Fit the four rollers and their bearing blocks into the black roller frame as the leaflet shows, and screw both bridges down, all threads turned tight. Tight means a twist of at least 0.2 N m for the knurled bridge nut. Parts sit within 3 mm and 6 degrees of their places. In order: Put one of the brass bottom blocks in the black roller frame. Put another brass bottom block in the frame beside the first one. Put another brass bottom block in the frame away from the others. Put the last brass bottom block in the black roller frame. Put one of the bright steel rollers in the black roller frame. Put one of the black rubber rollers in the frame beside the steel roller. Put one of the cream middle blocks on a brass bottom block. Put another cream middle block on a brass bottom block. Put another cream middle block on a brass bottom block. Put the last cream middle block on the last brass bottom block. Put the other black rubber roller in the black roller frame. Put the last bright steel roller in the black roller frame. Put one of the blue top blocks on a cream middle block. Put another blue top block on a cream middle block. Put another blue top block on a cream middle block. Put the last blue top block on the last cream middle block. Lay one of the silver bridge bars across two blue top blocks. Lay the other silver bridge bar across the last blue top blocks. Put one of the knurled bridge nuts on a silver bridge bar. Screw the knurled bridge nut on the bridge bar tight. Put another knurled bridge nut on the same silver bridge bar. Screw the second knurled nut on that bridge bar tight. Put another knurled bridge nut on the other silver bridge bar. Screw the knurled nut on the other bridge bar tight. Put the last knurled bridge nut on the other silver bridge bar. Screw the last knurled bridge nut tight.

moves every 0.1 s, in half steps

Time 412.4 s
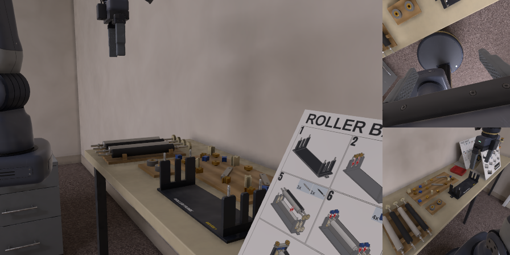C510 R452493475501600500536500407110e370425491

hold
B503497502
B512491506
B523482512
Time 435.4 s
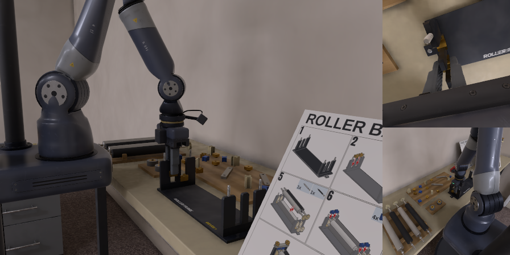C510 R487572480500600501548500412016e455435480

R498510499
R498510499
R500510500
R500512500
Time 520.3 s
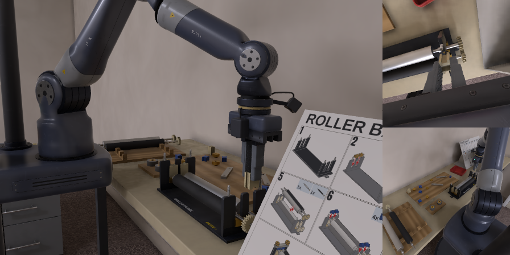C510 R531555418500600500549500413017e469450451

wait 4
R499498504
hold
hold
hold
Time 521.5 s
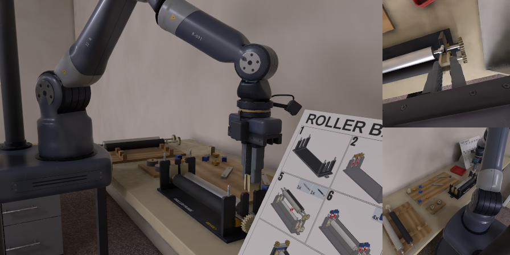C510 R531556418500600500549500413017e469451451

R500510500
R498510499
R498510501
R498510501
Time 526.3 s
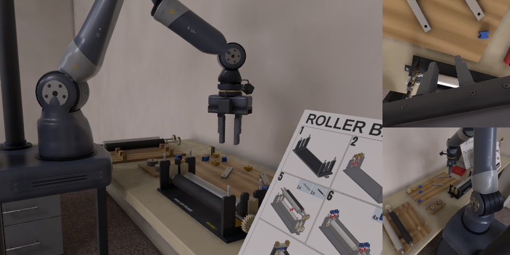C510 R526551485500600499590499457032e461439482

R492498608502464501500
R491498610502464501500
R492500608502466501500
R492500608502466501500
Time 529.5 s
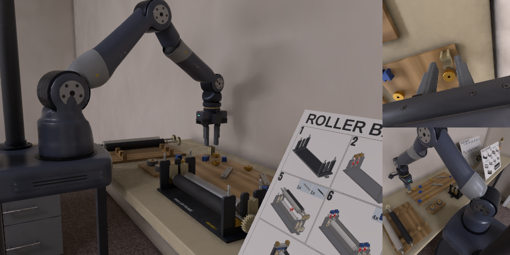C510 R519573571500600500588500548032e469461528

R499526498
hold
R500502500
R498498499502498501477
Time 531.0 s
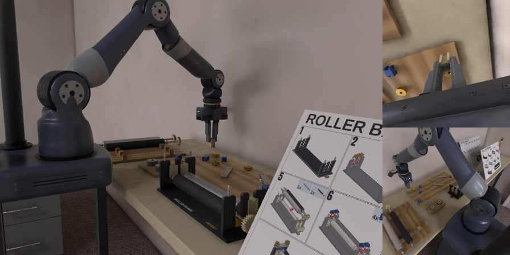C510 R519566570500600500589500546017e467457526

R500406460500520500500
R500418437499524502500
R502438417499526502500
R503458403500526500500
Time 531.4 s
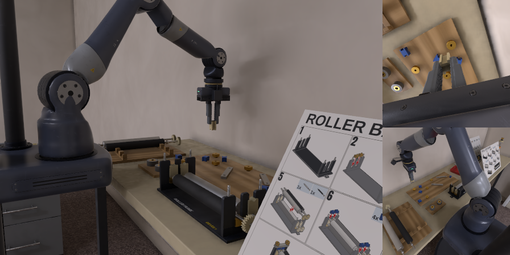C510 R519549558500600500595500530017e461446515

R501476394500528500500
R502490392498530499500
R502496392498530499500
R502498390500530500500
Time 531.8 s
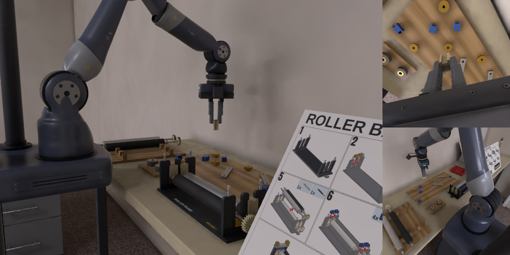C510 R520546534500600500600500508017e458440503

R502498392500530500500
R502500392498532499500
R500500391498532499500
R502498392500532500500
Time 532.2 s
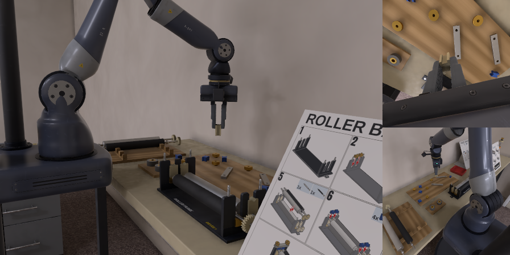C510 R521546510500600501599500484017e456436492

R502498392499532502500
R502500392498532501500
R502500392498532499500
R502498392498532499500
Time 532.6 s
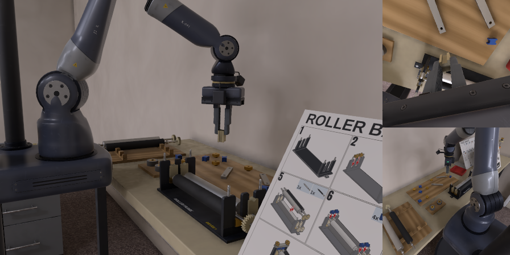C510 R522546486500600501592500460017e456435483

R501498394498532499500
R502500392500532500500
R502500392500530500500
R502500392498530499500
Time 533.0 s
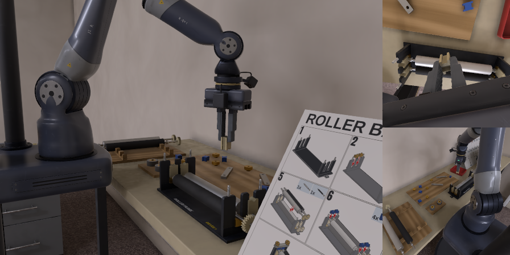C510 R522546463500600501580501440017e457436474

R501500394498530499500
R502500392498530499500
R501498394498526499500
R502500392499526502500
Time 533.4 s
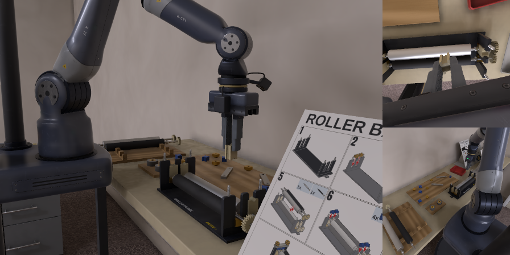C510 R523546439500600500565500424017e459439464

R503504394500526500500
R502510404498522499500
R499520420498516499500
R500530444498510499500
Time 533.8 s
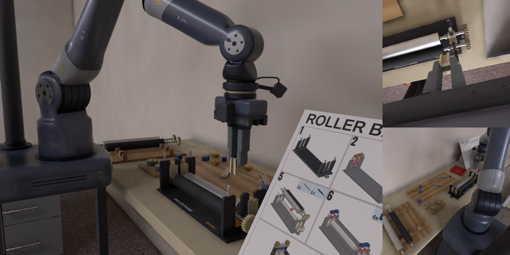C510 R524548418500600501551501414017e462445453

R501532469
R499528489
R498516499500500500500
hold
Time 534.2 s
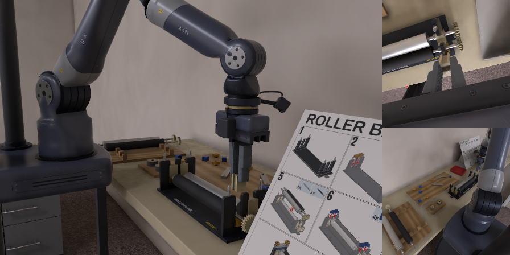C510 R524554414500600500549500413017e465448450

R499500502
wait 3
R499498502
R499498504
hold
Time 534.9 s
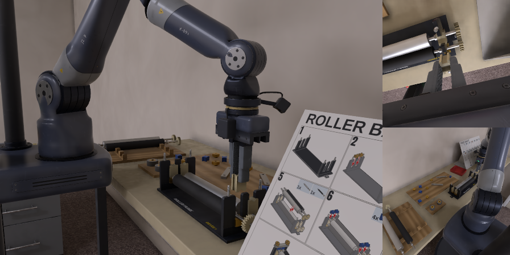C510 R524554414500600500549500413017e465448450

hold
hold
R499502502
R498506501
R498508501
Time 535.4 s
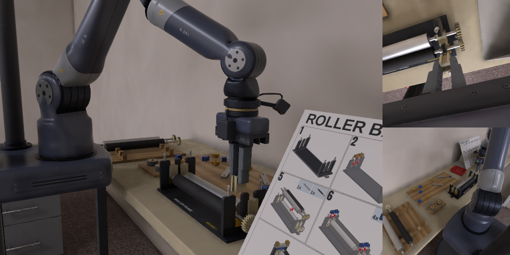C510 R524555414500600500549500413017e465448450

R498508499
R500510500
R500510500
R498510501
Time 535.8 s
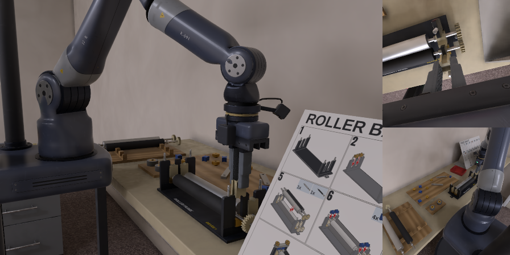C510 R524558414500600500549500413017e466449449

R498510501
R500510500
R500510500
R498510501
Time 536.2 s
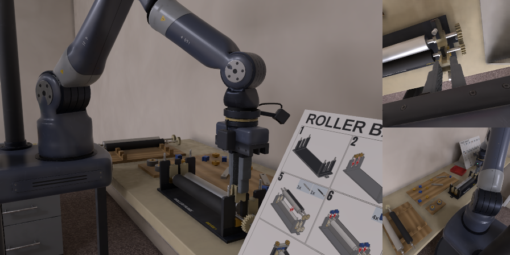C510 R524560414500600500549500413017e467450448

R498510501
R500510500
R500510500
R499508502
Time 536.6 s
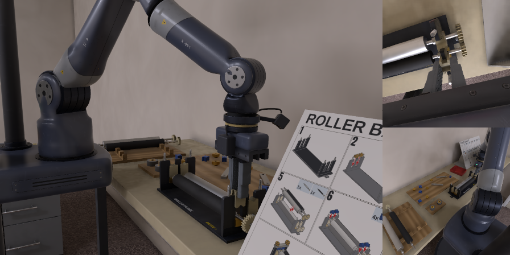C510 R524562414500600500549500413017e468451448

R498508501
R498510499
R500512500
R499510502
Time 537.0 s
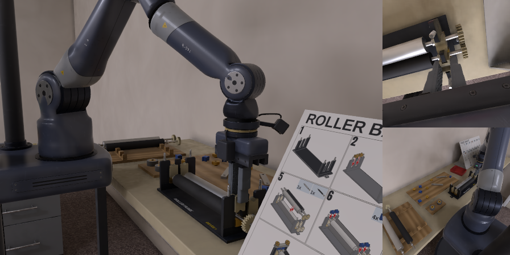C510 R524565414500600500549500413017e469452447

R499508502
R498510501
R498510499
R498510499
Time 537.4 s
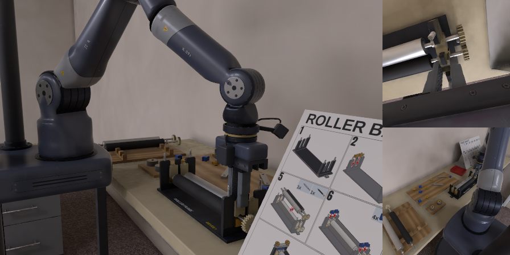C510 R524568414500600500549500413017e470453447

R500510500
R499508502
hold
hold
R498502501500502500510
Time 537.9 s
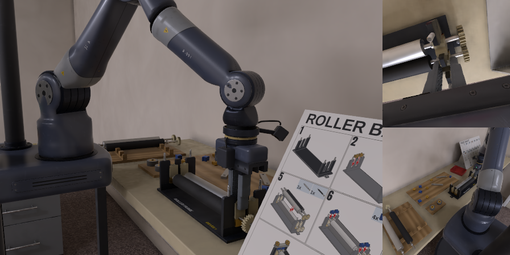C510 R524568414500600500549500413017e470454446

R498500501500502500508
R498500501500500500500
hold
hold
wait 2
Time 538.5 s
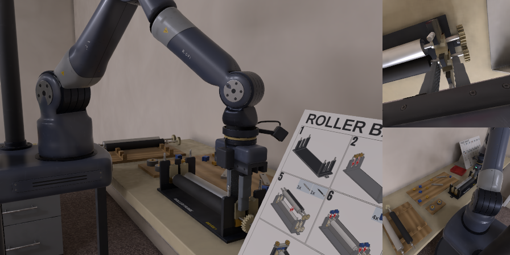C510 R524569414500600500549500413025e470454446

R500474500
R499448504500500500519
R494428519
R485426542
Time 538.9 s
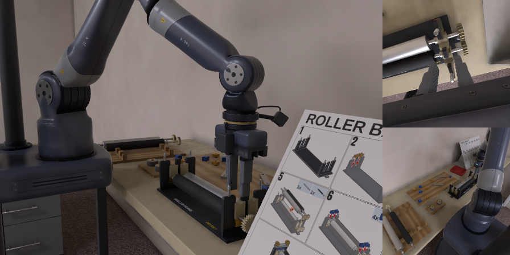C510 R524559416500600500549500413035e466449450

R476446570
R469470593
R467488603
R466496605500502500500
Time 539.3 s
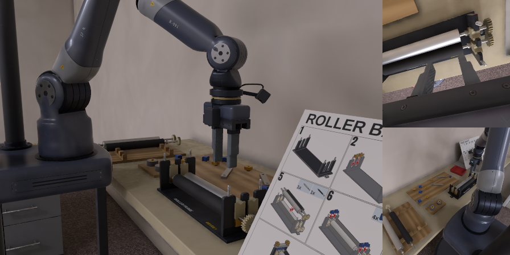C510 R517551434500600500549500413044e458439461

R466498605
R465498602
R464500604
R467500603
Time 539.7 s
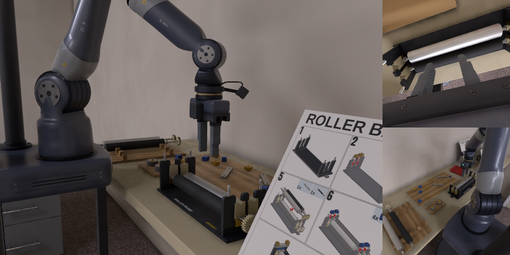C510 R509551457500600499548499412044e451434472

R466498605502502501500
R466498605
R465500607
R466500605
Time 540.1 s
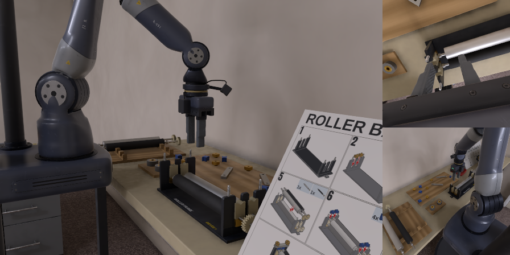C510 R502551480500600500547499412044e445431481

R468498605500502500500
R468498603
R466500605
R466500605
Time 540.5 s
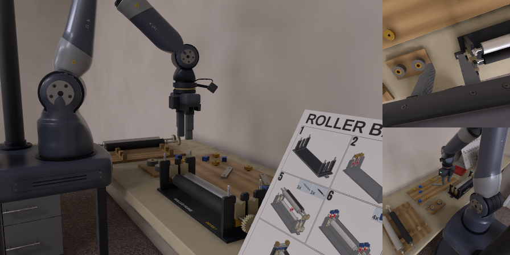C510 R494551503500600499546499411044e440429489

R466500605502502501500
R466500605
R468500603
R468500605
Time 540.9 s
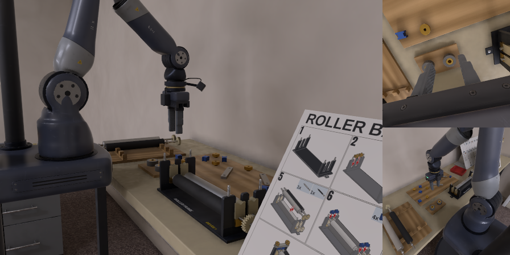C510 R486551526500600499545499411044e439430497

R468500605502502501500
R468498603
R468500605
R468500605
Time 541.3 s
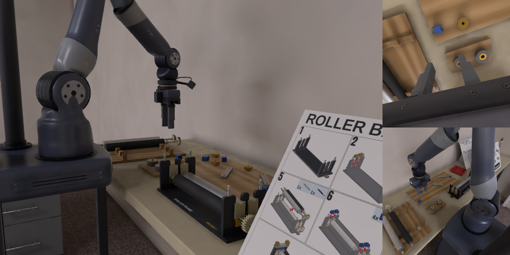C510 R478551549500600499544499410044e438432507

R468500603
R468500603502502501500
R468504605
R466510605
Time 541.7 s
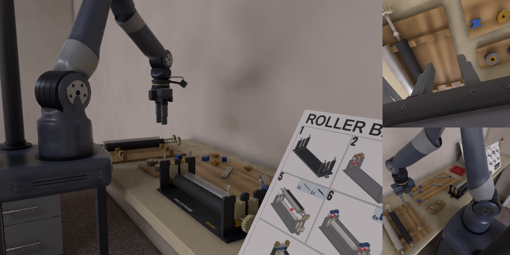C510 R471552572500600499544499410044e438437519

R468518597
R470526591
R478536573502502501500
R485542548
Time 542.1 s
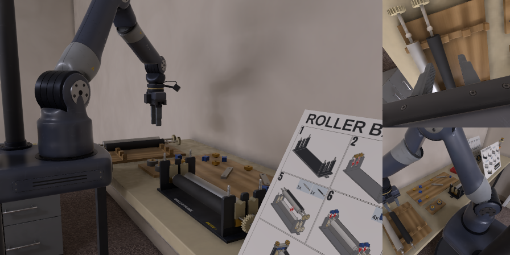C510 R464557591500600499543499410044e438445533

R492540525
R498532508
R500516500
hold
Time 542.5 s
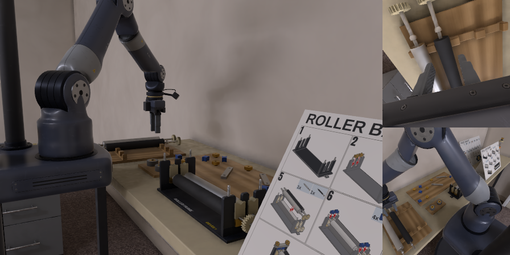C510 R463565595500600500543500410044e439449538

hold
hold
R501500498
R492502493
R475506486
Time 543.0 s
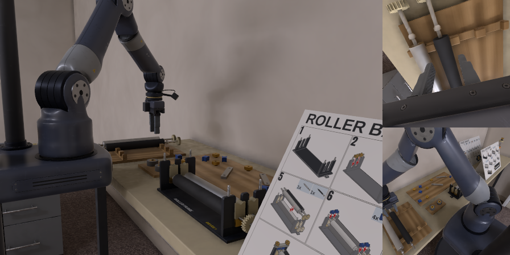C510 R462565594500600500543500410044e439449538

R460508480
R449512474
R446516473
R447520475
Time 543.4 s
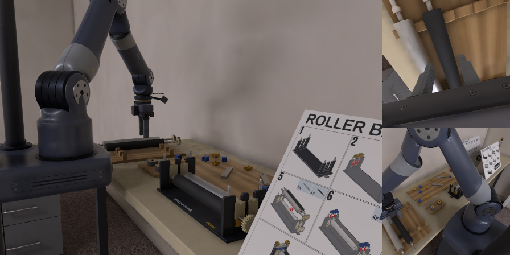C510 R451569589500600500543500410044e434447537

R456528478
R470538482500500500500
R484536491
R493528496
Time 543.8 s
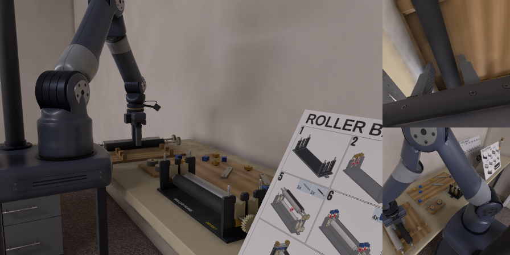C510 R445576587500600500543500410044e432448540

R499518498
R501508498
hold
hold
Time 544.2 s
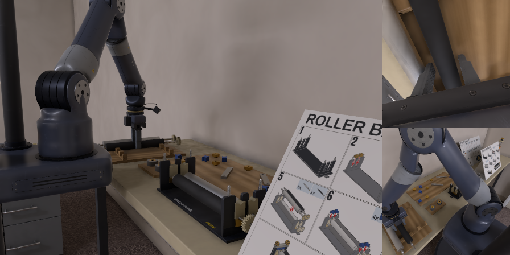C510 R445578586500600500543500410044e432450541

R501498498500500500476
hold
hold
hold
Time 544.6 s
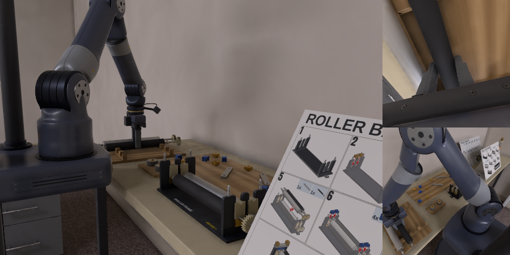C510 R445578586500600500543500410032e432450541

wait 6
R501498496
hold
hold
R501474496
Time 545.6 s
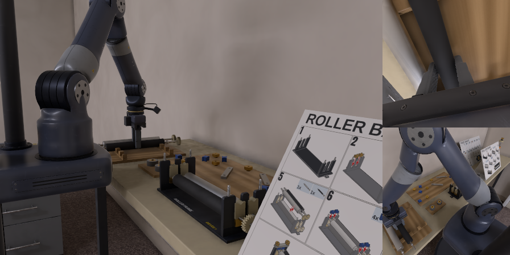C510 R445578586500600500543500410032e432450541

R501448496
R502422494500504500500
R504404487500508500500
R514404469501516498500
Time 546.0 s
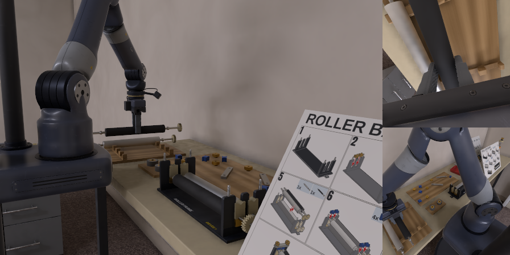C510 R445563585500600500540500408032e430442531

R524414449501522498500
R534434429500524500500
R543454413500526500500
R545476407500528500500
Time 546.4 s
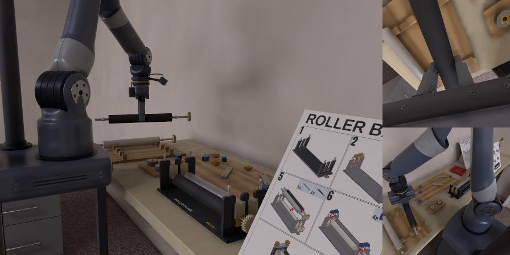C510 R454548568500600500520500402032e428433514

R546488403500530500500
R546496403500530500500
R547498401500530500500
R546498403498532499500
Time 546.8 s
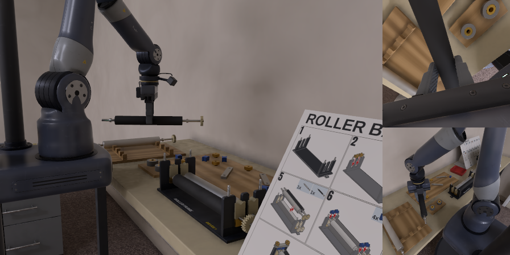C510 R464548547500600501497501400032e429429502

R548498404498532499500
R549500402498532499500
R546500403499532498500
R547498401501532498500
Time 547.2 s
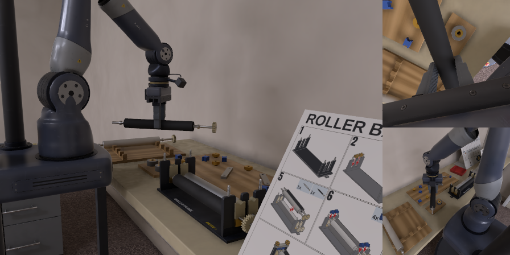C510 R473548529500600500475500403032e429427494

R549498402500532500500
R549500402498534499500
R549500402498534499500
R549500402498532499500
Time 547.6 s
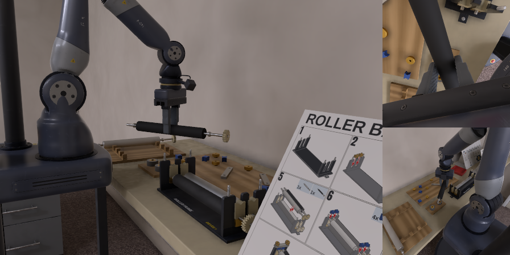C510 R485549506499600501449500414032e432427488

R548500404498530499500
R549500402498530499500
R549498402499530498500
R547500401499530498500
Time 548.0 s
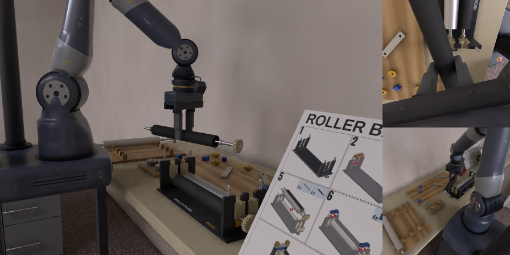C510 R496549485500600501431501428032e438428483

R546500403498530499500
R548500404498528499500
R548500404498526499500
R545506407500524500500
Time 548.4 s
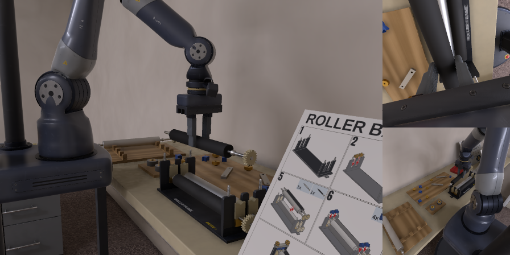C510 R506549464500600501417500444032e446431476

R543514413500520500500
R534526431498512499500
R526534449
R515534471
